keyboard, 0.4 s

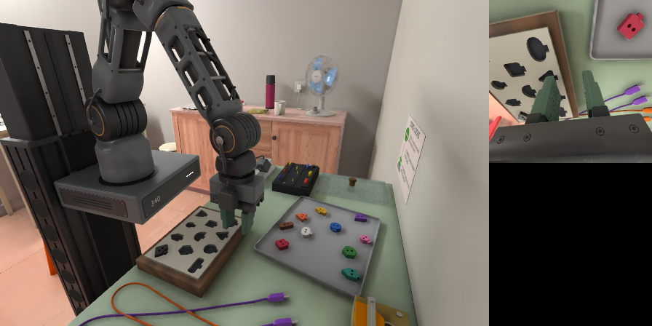R -19 305 413, -1 100 0, 91 1 -42, 33. Base. Camera 377, -1 39 92, 100 2 0

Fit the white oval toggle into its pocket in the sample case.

> d93 f1 w23 q1
